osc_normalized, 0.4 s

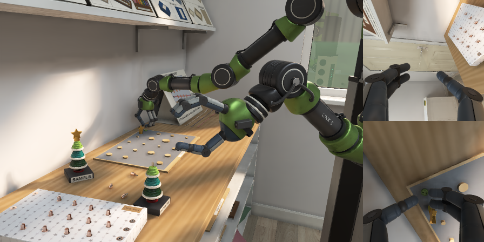R 678 -552 832, 1 0 -100, -79 61 0, 18, tips 0 -18 130, 12 17 130, -12 17 131. L 507 336 1093, 96 26 -13, -13 -3 -99, 53, tips 0 35 145, 12 -35 146, -12 -35 146. Base. Camera 512 907 1265, -1 -96 -26, -100 0 4

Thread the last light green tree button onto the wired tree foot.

[0.004, 0.022, -0.083, 0.002, 0.016, 0.000, 0.73, 0.000, 0.000, 0.000, 0.000, 0.000, 0.000, 0.000, 0.000, 0.000, 0.000, 0.000, 0.000, 0.000, 0.000, 0.000, 0.16, 0.000, 0.000, 0.000, 0.000, 0.000, 0.000, 0.000, 0.000, 0.000, 0.000, 0.000, 0.000]
